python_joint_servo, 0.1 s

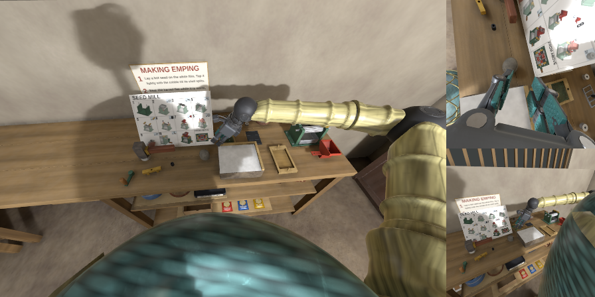R joints 92 33 86 121 80 58 12, 618 108 158, 16 47 -87, 97 -22 6, 39. Torso joints 632. Camera 126 11 676, 63 10 -77, 15 -99 0
arm.servo_j([1.601, 0.583, 1.494, 2.113, 1.391, 1.010, 0.214])
arm.gripper.move(0.039)
torso.move(0.632)

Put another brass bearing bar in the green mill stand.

arm.servo_j([1.571, 0.478, 1.504, 2.071, 1.430, 1.003, 0.145])
torso.move(0.635)
